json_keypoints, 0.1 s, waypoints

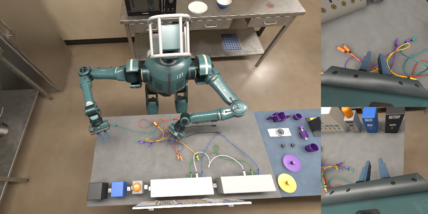R 412 -412 176, 61 19 -77, 29 -96 0, 23. L 421 -16 78, 44 -47 -77, -72 -69 1, 22. Base. Camera 702 -68 1159, -45 1 -89, 6 100 -2
{"right": {"points": [339.0, -435.1, 267.9, 406.1, -392.0, 175.8, 418.5, -432.7, 175.6]}, "left": {"points": [368.5, 40.5, 170.5, 406.0, -30.2, 78.8, 435.9, -1.4, 78.1]}, "base": [0.0, 0.0, 0.000]}

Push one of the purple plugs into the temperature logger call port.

{"right": {"points": [338.7, -435.6, 268.9, 405.1, -391.7, 176.7, 418.0, -432.2, 176.5]}, "left": {"points": [348.1, -33.7, 161.4, 381.3, -107.3, 70.2, 412.7, -80.2, 69.3]}, "base": [0.0, 0.7, 0.000]}
